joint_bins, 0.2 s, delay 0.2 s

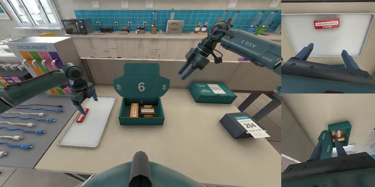R joints 99 44 -86 73 -68 86 -60, 564 -217 253, 7 41 -91, -100 0 -7, 41. L joints 76 53 -76 95 82 -93 113, 487 285 102, 0 0 -100, 95 -30 0, 94. Torso joints 364. Base. Head 0 40. Camera 114 0 502, 77 0 -64, 0 -100 0

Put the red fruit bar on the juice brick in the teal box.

128 128 128 128 128 128 128 94 125 138 131 120 129 129 137 217 128 128 128 128 128 128
